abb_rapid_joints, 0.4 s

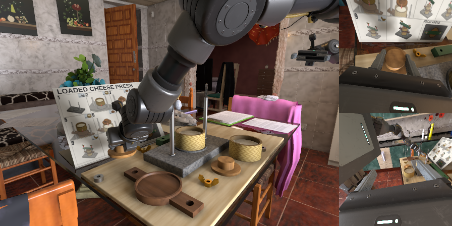R joints 42 43 -28 125 -58 39 -119, 360 -97 371, -35 93 -10, 93 36 10, 110. L joints 53 84 -105 77 17 6 -87, 491 703 87, 81 0 -59, 0 -100 0, 51. Torso joints 777. Base. Camera -129 855 337, 86 -46 -23, -48 -88 -1
T_ROB_R: MoveAbsJ [42.1,42.9,-28.4,124.9,-57.7,38.6,-119.2], vmax, fine, tool0;
T_ROB_R: g_MoveTo 110.0;
T_ROB_L: MoveAbsJ [52.6,83.8,-105.2,76.8,16.6,6.5,-86.5], vmax, fine, tool0;
T_ROB_L: g_MoveTo 50.9;
Set_torso [776.8];
Set_base [0.0,0.0,0.0];

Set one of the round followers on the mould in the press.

T_ROB_L: MoveAbsJ [59.7,94.2,-97.3,90.4,1.6,4.9,-91.5], vmax, fine, tool0;
T_ROB_L: g_MoveTo 40.9;
